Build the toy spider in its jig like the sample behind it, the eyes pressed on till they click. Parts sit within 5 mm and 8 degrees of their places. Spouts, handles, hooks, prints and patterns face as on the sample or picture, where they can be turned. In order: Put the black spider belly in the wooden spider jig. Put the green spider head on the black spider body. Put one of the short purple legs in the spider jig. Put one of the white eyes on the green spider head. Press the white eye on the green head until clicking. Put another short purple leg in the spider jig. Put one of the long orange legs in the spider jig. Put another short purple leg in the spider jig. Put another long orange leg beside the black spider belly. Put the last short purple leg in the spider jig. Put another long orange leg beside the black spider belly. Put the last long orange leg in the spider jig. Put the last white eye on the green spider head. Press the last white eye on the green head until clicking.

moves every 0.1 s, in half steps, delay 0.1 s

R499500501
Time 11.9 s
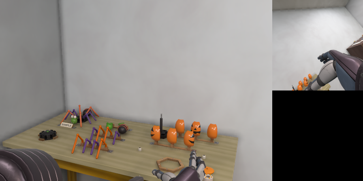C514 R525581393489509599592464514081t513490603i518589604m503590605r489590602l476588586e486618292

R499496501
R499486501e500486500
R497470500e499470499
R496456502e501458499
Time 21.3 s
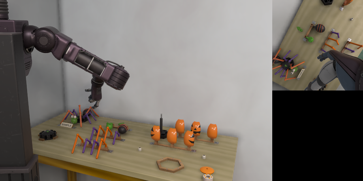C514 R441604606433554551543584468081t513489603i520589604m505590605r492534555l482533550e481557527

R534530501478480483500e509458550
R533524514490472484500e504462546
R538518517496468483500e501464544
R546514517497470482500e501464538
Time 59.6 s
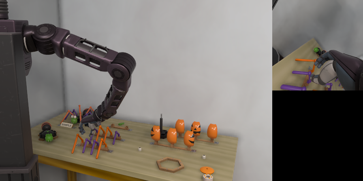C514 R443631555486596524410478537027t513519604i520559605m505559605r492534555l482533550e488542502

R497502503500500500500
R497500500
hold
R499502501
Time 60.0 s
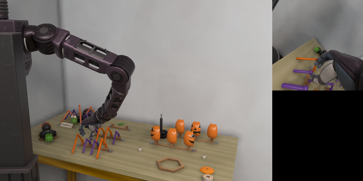C514 R443633555486596525409477536027t513519604i520559605m505559605r492534555l482533550e487544502

R496508504
R495516506
R495520506
R496520504
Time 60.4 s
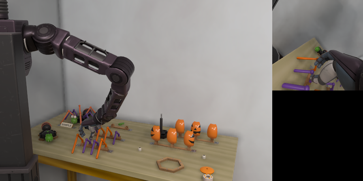C514 R442635555486596525409477536027t513519604i520559605m505559605r492534555l482533550e486545502

R496516504
R496512504
hold
hold
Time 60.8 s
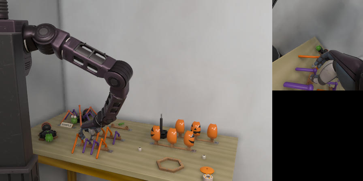C514 R442638556486596525409477536027t513519604i520559605m505559605r492534555l482533550e485549503

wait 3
R499500501
hold
hold
R499500501
hold
Rt500505500i500496500m500496500
Rm500495500
Ri500496500
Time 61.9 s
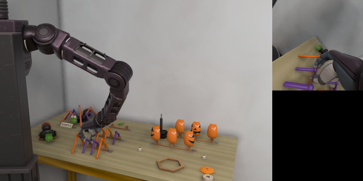C514 R442639557486596525409477536026t513520604i520558605m505558605r492534555l482533550e485549503

Rt500504500i500496500m500495500
Rt500504500i500496500m500495500
Rt500504500i500496500m500495500
Rt500504500i500496500m500495500
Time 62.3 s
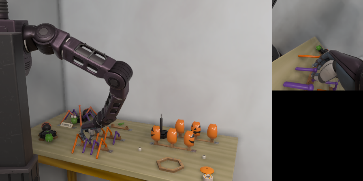C514 R442639557486596525409477536014t513526604i520553605m505552605r492534555l482533550e485549503

Rt500504500i500496500m500495500
Rt500504500i500495500m500495500
Rt500499500i500495500m500500499
Rt500503499i500499500m500498499
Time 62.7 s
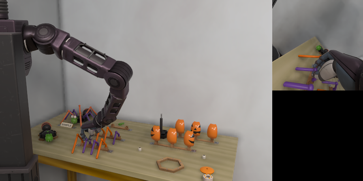C514 R442639557486596525409477536007t513529605i520549605m505548606r492534555l482533550e485549503

Rt501508497i499499499m500497498r500500499l501500499
Rt501511497i499499499m500496499r500500497l501500498
R497496500t501509498i499497499
R497490500l501500498
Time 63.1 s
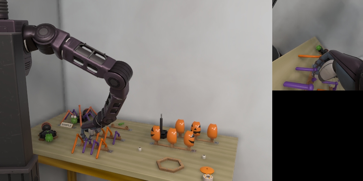C514 R442639557486596525409477536006t513529604i520548605m505547605r492534554l482533549e485549503

R497484500t500507498i500496498m500495498r500500498l500500498
R497482500r500500498
R499478501
R499474501i499497499r500500498l500501498
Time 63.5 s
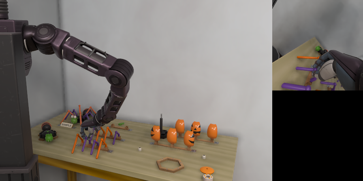C514 R442636556486596525409478536005t513530605i520548605m506547606r492534552l482533547e486547503

R499472499
R499472499
R497482500t500508497r500501499l500501499
Rt500509497r500501499l500501499
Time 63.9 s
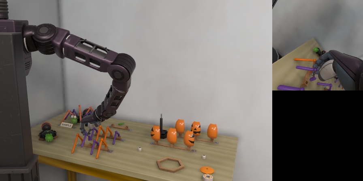C514 R442630556486596525409478536006t513529605i520548605m506547606r492534550l482534545e488541503

Rr500501499
Ri499496499r500501499l500501499
R496498502r500501499
R485480505500504500500r500501499l500500499
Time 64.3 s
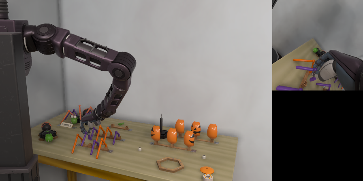C514 R442630556486596525409477536005t513530604i520548605m506547606r492535549l482535544e488541503

R471458512499508499500t500510497r500501499
R446446522499512499500m499495497
R421444532500512500500
R417456533500512500500
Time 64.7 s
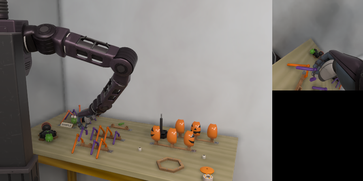C514 R436623558488596525411478541005t513530604i520548605m506547605r492536547l481535543e490536506

R424470532501510499500i499495498
R427480531500510497500t501510497m500495498e491532543
R416486535499512499500
R402490539497512500500
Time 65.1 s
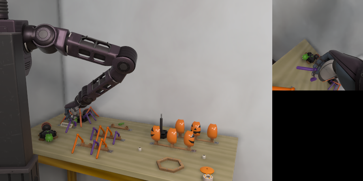C514 R421616565491596526415479548005t513530604i520548605m505547605r492536547l481535543e490538517

R394494542500512500500
R392498544499512499500
R394506542499514499500
R394512542499514499500
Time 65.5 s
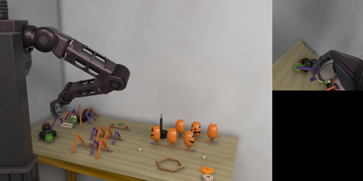C514 R400615573494597525419480555005t513530605i520548605m505547605r492536547l481535543e481558523

R398522540500514497500
R405530539500514497500
R418542532500514500500
R435552525500514500500
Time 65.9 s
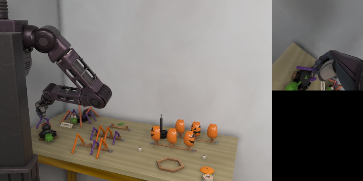C514 R379619581498597525425482563005t513530605i520548605m505547605r492536547l481535543e460579530

R460552515499514499500
R476544509499514499500
R489534504500510500500
R494528500500508500500
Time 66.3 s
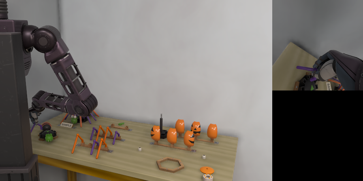C514 R370629585501597524431483571005t513530605i520548605m505547605r492536547l481535543e446587529

hold
R499506499t500511496
hold
R497500500
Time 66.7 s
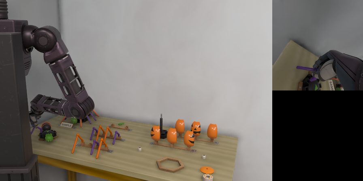C514 R369633585501597524434483573005t513530604i520548605m505547605r492536547l481535543e444588527

R497500500
R499504499497498500500
R501508499494496500500
R500508500
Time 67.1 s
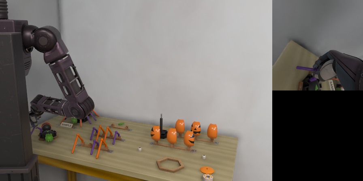C514 R369633585501597523434484573005t513530604i520548605m505547605r492536547l481535543e444588527

R497508500
R496506499500498500500
R499506499
R500506500497500503500
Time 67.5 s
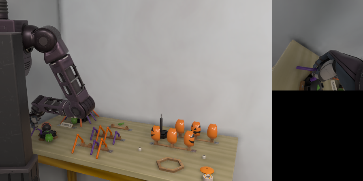C514 R369635585501598521432485572005t513530604i520548605m505547605r492536547l481535543e444588528

R501506501495500506500
R500506503495500506500
R500508503
R499508501499500501500
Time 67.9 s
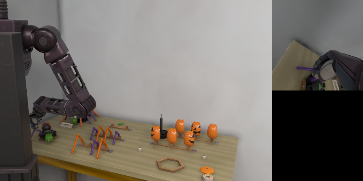C514 R370636585498598519433485572005t513530604i520548605m505547605r492536547l481535543e445587528

R499508501
hold
hold
hold
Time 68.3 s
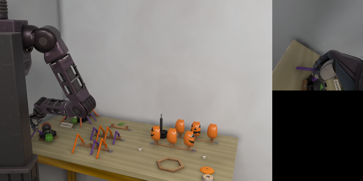C514 R370637585497598518433484572005t513530604i520548605m505547605r492536547l481535543e445587528

R500504500501500499500t500513496i499494498m499494498
R500508500503500497500t500514495m499494497
R500508500503500497500
R501508501503500497500
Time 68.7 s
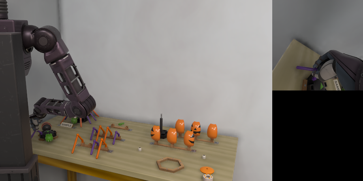C514 R370638585498598519433484572004t513531604i520548605m505547605r492536547l481535543e445587528

hold
hold
hold
R499502501t500507498i499496499m500497499
R497500500t500499500i500499500m500499500e502498507
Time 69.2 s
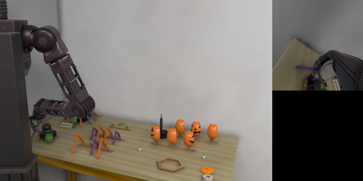C514 R370639585498598520432484572004t513531604i520548605m504547605r492536547l481535543e444587528

Rt500498500i500502500m500502500
R499500501t500496500i500504500m500504500
Rt500491500i501511500m500512500r500500501l500500501
Rt500490500i500510500l500500503
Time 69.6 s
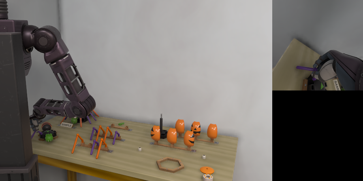C514 R370638585499598520432484572009t513528604i520550605m505549605r492536547l481535543e445587528

Rt500494500i500506500r500497504l500499503
R499498499500502500500r500499503l501498504
R503484497499508501500m501501500r500499505l501499503
R509468492497518503500m501500500r500500504l500500502
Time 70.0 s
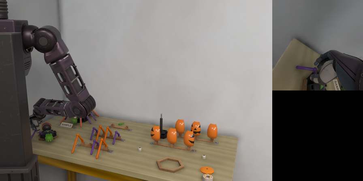C514 R370638585499598520433484572027t513520604i520559605m505559605r492534551l482534546e445587528

R533458487496526504500r500499504l500500501
R558458482496530504500r500500502l500500501
R585466479496532504500r500500501l501499502
R599474478496532504500
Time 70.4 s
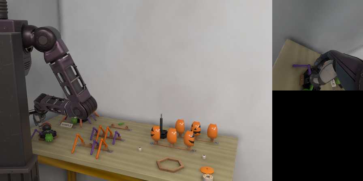C514 R377631583499598518446485583027t513520604i520559605m505559605r492534555l482533549e448587522

R606482476496532504500
R608488478496532504500e568452450
R608492478496534504500e565448453
R611494478497534503500
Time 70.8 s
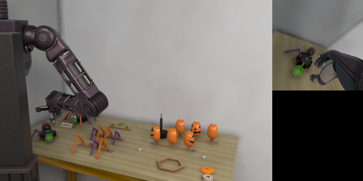C514 R399626578499599515467485593027t513520604i520559605m506559605r492534555l482533550e462579511

R611496478496532502500
R608496478496532502500
R608498478495532503500
R608500478496534502500
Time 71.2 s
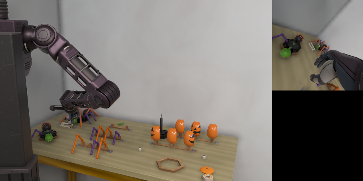C514 R422625573499599512490488599027t513520604i520559605m506559605r492534555l482533550e474566502

R609502479496534502500e537434474
R609504479496532502500
R609504479496532502500
R608506478496534502500
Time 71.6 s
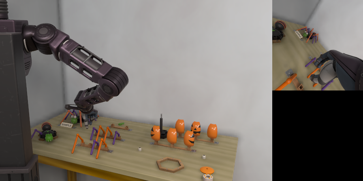C514 R445625569499600510513491599027t513520604i520559605m506559605r492534555l482533550e481553496

R608506478496534502500
R608508478496534499500e510464482
R611512478496534499500e508470488
R608514478496532499500
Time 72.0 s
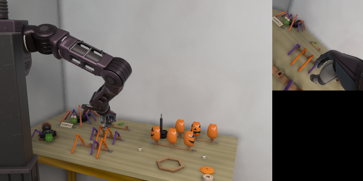C514 R468627564499600507537494593027t513520604i520559605m506559605r492534555l482533550e484543491

R608520478496532502500
R605526478496534502500
R598534480496534499500
R587542483496532499500e498524520
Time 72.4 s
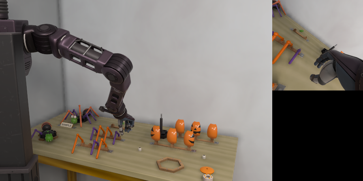C514 R491631559499600504557497582027t513520604i520559605m506559605r492534555l482533550e485541490

R566548486496532499500
R543546493496532499500
R518540497496526499500
R506532500496520499500
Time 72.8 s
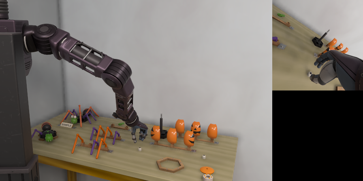C514 R506640556500600502575499567027t513520604i520559605m506559605r492534555l482533550e483547493

R500518500
hold
hold
hold
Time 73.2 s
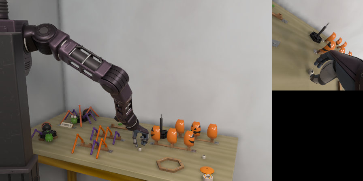C514 R507645556500600500580500560027t513520604i520559605m506559605r492534555l482533550e481552495

R499506501
R497512503
R497516503
R499518501
R499518501
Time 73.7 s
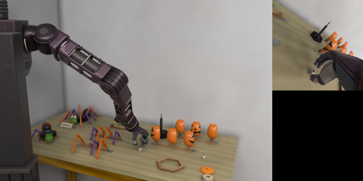C514 R507647556500600500580500560027t513520604i520559605m506559605r492534555l482533550e480554495

R497516500
R497508500
hold
hold
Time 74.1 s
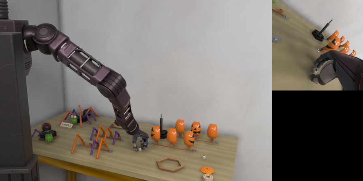C514 R507650556500600500580500560027t513520604i520559605m506559605r492534555l482533550e479557496

Rt500505500i500495500m500495500
hold
Ri500494500m500495500
Rt500504500i500494500m500495500
Rt500504500i500494500m500495500
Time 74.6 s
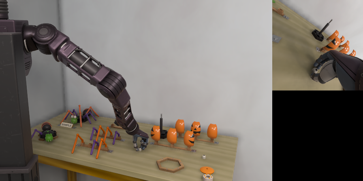C514 R507650556500600500580500560018t513524604i520554605m506555605r492534555l482533550e479557496

R499500501t500504500i500494500m500495500
Rt500504500i500494500m500494500
Rt500502499i500498499m500499499
Rt500507498i499497498m500498498r500500499l500500499
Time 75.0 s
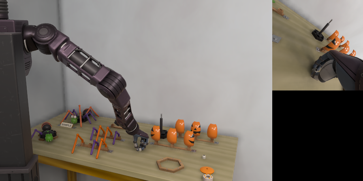C514 R507650556500600500580500560010t513526605i520548606m506550606r492534555l482533550e479558496

Rt501509497m499498498r500500497l500500498
R497498500i499496499m499496499
R497492500l501500498
R499484501r500500498l501500498
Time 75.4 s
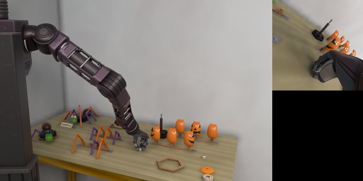C514 R507650556500600500580500560009t513528604i520548605m505550605r492534553l482533548e479557496

R499476501m500496498r500500498
R499470501
R497466500r499500498l500500498e518468497
R497466500e517468499
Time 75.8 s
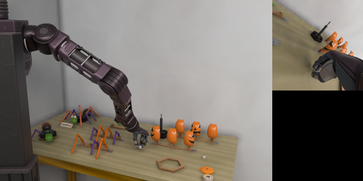C514 R507646556500600500580500560008t513528604i520548606m505549605r492534551l483533547e481554495

R499476501e511478499
Rt500507498r500501499l500501499e504492501
hold
hold
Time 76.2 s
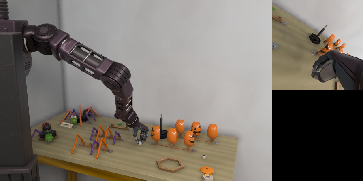C514 R507641556500600500580500560008t513528604i520548606m505549605r491534550l482533545e483549495

R480480504501492499500
R460462510501482499500r500501499l500501499
R431458514500474500500
R409464518500470500500e508476497
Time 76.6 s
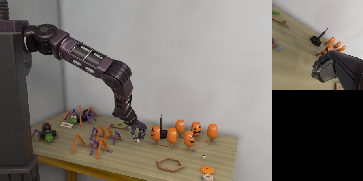C514 R503637557501600500576499564008t513528604i520548606m505549605r492535549l482534544e484546493

R397472523500470500500e504490501
R392480525501470501500e500502506
R392486525501470501500e498514509
R391488524501470501500e495522514
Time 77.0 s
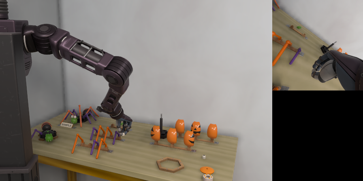C514 R483631561500600501561499579008t513528604i520548606m505549605r492535548l482535544e485544493

R390492525501470501500
R391494524500470500500
R390496525500470500500
R391496524501470501500
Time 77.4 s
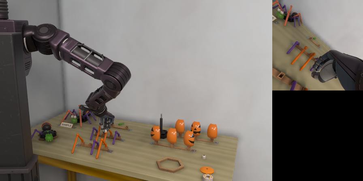C514 R461630566500600502543498590008t513528604i520548606m505549605r492535548l482535544e483551495

R390498525500470503500
R391498524499470501500e472552531
R391500524500470500500e468552533
R391500524501470501500e461554532
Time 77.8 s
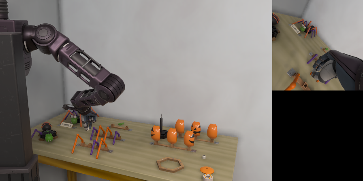C514 R438629570500600502523498597008t513528604i520548606m505549605r492535548l482535544e477562500

R391500524500470503500
R391500524500470503500
R392500525501470501500
R392502525501468501500
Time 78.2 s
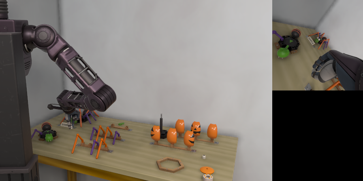C514 R416629575499600502501498600008t513528604i520548606m505549605r492535548l482535544e467574507

R404508522500470500500
R415514518499470501500
R437522514500470503500
R461528508500472503500i499495498
